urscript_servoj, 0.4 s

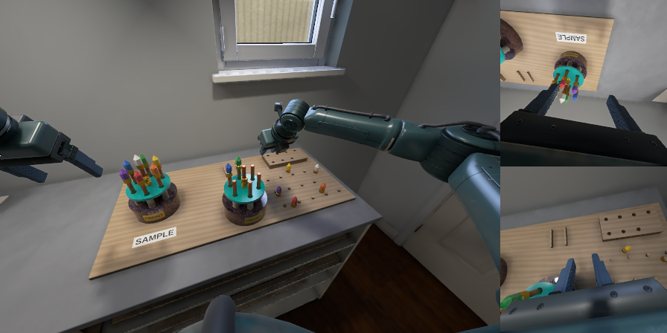R joints 92 37 -91 88 68 -62 -139, 635 -147 177, 58 15 -80, 27 -96 1, 31. L joints 82 69 -50 123 -97 103 50, 428 306 285, 45 2 -89, -3 100 0, 90. Torso joints 403. Base. Head -8 36. Camera 116 -12 496, 80 -11 -59, -14 -99 0
servoj([1.6141, 0.6456, -1.5856, 1.5325, 1.1953, -1.0753, -2.4224]) # right
rq_move(182) # right
servoj([1.4357, 1.1987, -0.8805, 2.1429, -1.6907, 1.7984, 0.8810]) # left
rq_move(46) # left
set_torso([0.403])
set_base([0.000, 0.000, 0.0000])
set_head([-0.1381, 0.6339])

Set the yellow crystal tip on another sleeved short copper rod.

servoj([1.5337, 0.6897, -1.6287, 1.3005, 1.2614, -0.8458, -2.6564]) # right
servoj([1.4468, 1.1912, -0.8775, 2.1352, -1.6851, 1.8112, 0.8800]) # left
set_torso([0.399])
set_base([0.000, 0.000, -0.0003])
set_head([-0.1398, 0.6341])
